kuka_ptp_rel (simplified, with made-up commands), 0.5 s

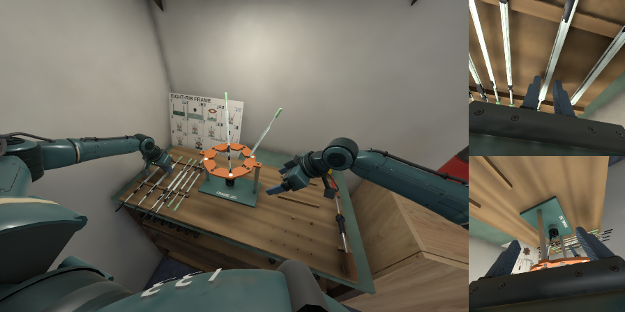R joints 75 32 -82 101 83 -57 -10, 479 7 935, 15 56 -82, -97 25 0, 95. L joints 75 68 -102 74 89 -46 9, 508 501 796, 30 0 -95, -1 100 0, 22. Torso joints 392. Base. Head 19 40. Camera 110 28 1329, 72 25 -64, 33 -95 0

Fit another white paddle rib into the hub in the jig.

R: PTP_REL {A1 0.01, A2 -0.04, A3 0.01, A4 -0.06, A5 0.03, A6 -0.03, A7 -0.02}
L: PTP_REL {A1 -0.87, A2 -0.97, A3 0.19, A4 -1.52, A5 0.68, A6 0.49, A7 -0.80}
L: GRIP(0.0)
